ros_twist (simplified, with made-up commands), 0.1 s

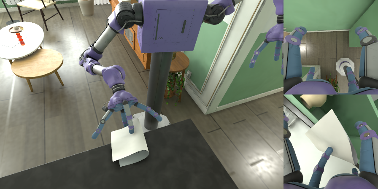R 616 -292 1071, 90 19 -40, -21 98 0, 195, tips 0 -150 153, 110 0 179, 0 139 161, -3 0 174. L 467 414 1265, 43 16 -89, 76 -60 26, 195, tips 0 110 179, 110 0 179, 0 -110 179, -110 0 179. Camera 1013 -343 1722, -67 14 -73, 16 99 5

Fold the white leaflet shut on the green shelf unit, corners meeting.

right_twist: {linear: {x: 0.032, y: 0.008, z: 0.001}, angular: {x: -0.15, y: 0.69, z: 0.00}}
right_gripper: {position: 0.195}
right_thumb: {thumb_x: 0.000, thumb_y: 0.000, thumb_z: 0.000}
right_index: {index_x: 0.051, index_y: 0.000, index_z: -0.022}
right_middle: {middle_x: 0.000, middle_y: 0.000, middle_z: 0.000}
right_ring: {ring_x: 0.000, ring_y: 0.000, ring_z: 0.000}
left_twist: {linear: {x: 0.000, y: 0.001, z: 0.000}, angular: {x: 0.00, y: 0.00, z: 0.00}}
left_gripper: {position: 0.195}
left_thumb: {thumb_x: 0.000, thumb_y: 0.000, thumb_z: 0.000}
left_index: {index_x: 0.000, index_y: 0.000, index_z: 0.000}
left_middle: {middle_x: 0.000, middle_y: 0.000, middle_z: 0.000}
left_ring: {ring_x: 0.000, ring_y: 0.000, ring_z: 0.000}
